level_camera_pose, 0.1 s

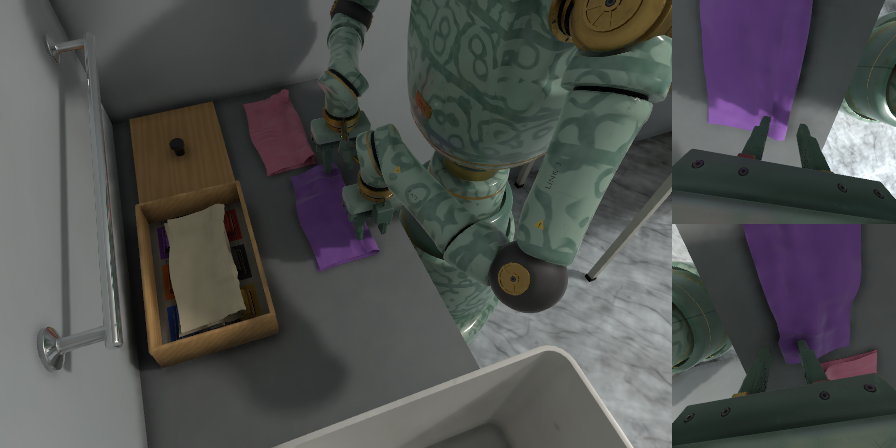R 2 743 702, -4 100 -1, -95 -4 -32, 38. L 64 744 531, -3 100 -1, 95 3 31, 38. Base. Camera 782, 0 81 59, 100 1 0
R500686425496600499405496468038 L516686383497600499595503531038 B500500500

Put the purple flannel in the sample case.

R501688426496600499405496468038 L516688382497600499595503531038
